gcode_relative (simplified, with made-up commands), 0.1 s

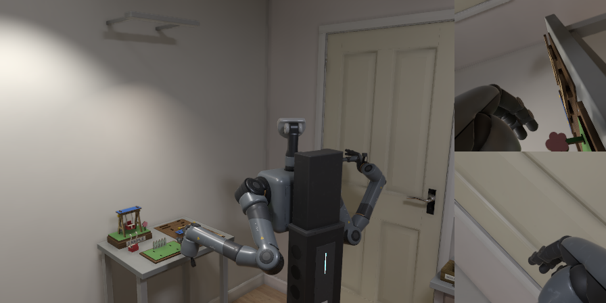R 243 -533 377, 94 35 3, 34 -92 20, 96, tips 17 -13 122, 29 106 123, 6 107 125, -18 107 121. L 352 394 72, 94 22 -28, -30 92 -27, 38, tips 16 -20 123, 26 -74 125, 6 -74 124, -13 -40 66. Base. Camera -1169 1048 776, 85 -50 -18, -51 -86 0

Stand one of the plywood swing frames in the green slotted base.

T2 G91 G1 X0.5 Y0.2 Z4.5 A-0.8 B3.0 C-0.1 S38.4
